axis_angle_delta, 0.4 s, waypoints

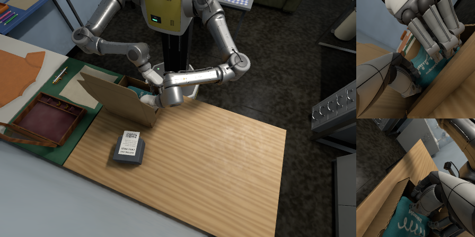R 565 128 64, 34 -2 -94, 11 99 2, 18, tips 16 34 134, 25 68 136, 6 68 135, -12 68 131. L 681 116 59, 31 -22 -92, 18 97 -17, 18, tips 16 -33 134, 25 -68 135, 6 -68 135, -11 -68 131. Base. Camera 996 400 812, -40 -13 -90, -34 94 1

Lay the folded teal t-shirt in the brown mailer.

right position: -0.1 0.4 1.7; rotation: -0.13 0.09 0.99 1.5; gripper: 1.9; thumb: 0.0 0.0 0.0; index: 0.0 0.1 0.0; middle: 0.0 0.1 0.0; ring: 0.0 0.1 0.0
left position: -0.1 0.5 1.8; rotation: 0.69 -0.06 0.72 3.5; gripper: 1.9; thumb: 0.0 0.1 0.0; index: 0.0 -0.1 0.0; middle: 0.0 -0.1 0.0; ring: 0.0 -0.1 0.0
base: 0.0 0.0 0.0
